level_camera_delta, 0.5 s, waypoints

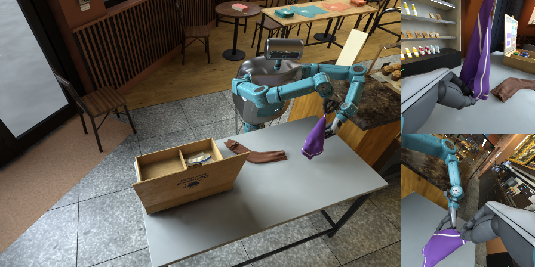R 645 804 968, 0 100 3, 100 0 10, 0, tips 14 40 125, 21 47 124, 5 48 125. L 690 1020 1006, -68 73 11, 16 0 99, 0, tips 14 -42 125, 20 -53 126, 4 -44 124. Base. Camera 1162, -1 70 71, 100 2 0

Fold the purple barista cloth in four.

R474525506520534498500t503522491i498488495m500494497 L539468523497493477500t503479491i500517493m501505497 B500500500
